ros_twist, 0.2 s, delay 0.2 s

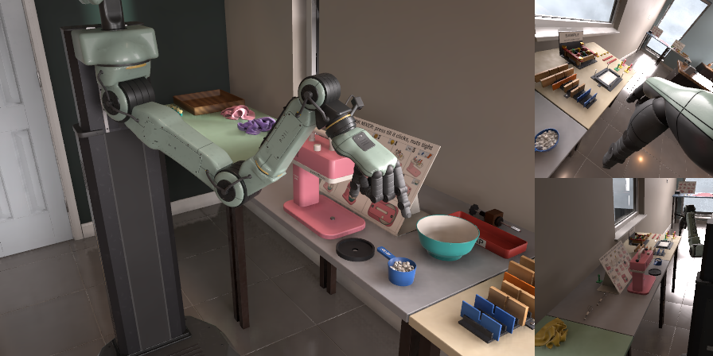R 725 344 1103, -1 16 -99, 99 15 1, 83, tips 19 -13 147, 19 126 148, 8 52 90, -14 49 79. Base. Camera 1423 -300 1549, -81 44 -39, 49 87 -3

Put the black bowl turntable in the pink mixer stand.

twist: {linear: {x: -0.063, y: 0.046, z: -0.072}, angular: {x: 0.17, y: 0.06, z: 0.22}}
gripper: {position: 0.082}
thumb: {thumb_x: 0.000, thumb_y: 0.000, thumb_z: 0.000}
index: {index_x: 0.003, index_y: -0.007, index_z: 0.000}
middle: {middle_x: 0.000, middle_y: 0.000, middle_z: 0.000}
ring: {ring_x: 0.000, ring_y: 0.000, ring_z: 0.000}
cmd_vel: {linear: {x: 0.000, y: 0.000}, angular: {z: 0.00}}
